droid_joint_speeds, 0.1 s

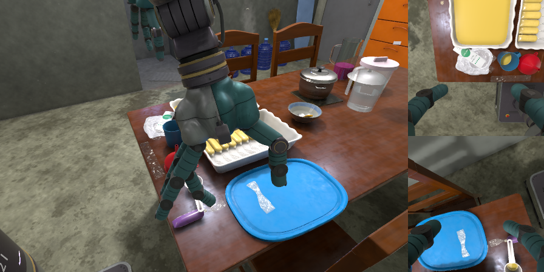R joints -25 42 -7 109 -52 48 -99, 653 -101 247, 14 -33 -93, -92 31 -25, 125, tips 0 -86 232, 37 164 206, 0 68 234, -37 164 206. L joints 9 29 -22 81 -8 62 66, 669 566 376, 0 0 -100, 0 -100 0, 127, tips 0 86 232, 37 -164 206, 0 -69 235, -37 -164 206. Torso joints 161. Camera 462 -353 619, 33 73 -60, 90 -43 -3

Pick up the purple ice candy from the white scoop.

[-0.22, 0.08, -0.10, 0.28, -0.45, -0.26, -0.40, 0.44, 0.000, 0.027, 0.000, 0.000, 0.000, 0.000, 0.000, -0.029, 0.000, 0.000, 0.000, 0.000, 0.00, 0.00, 0.00, 0.00, 0.00, -0.01, 0.00, 0.44, 0.000, -0.027, 0.000, 0.000, 0.000, 0.000, 0.000, 0.000, 0.000, 0.000, 0.000, 0.000, 0.004]
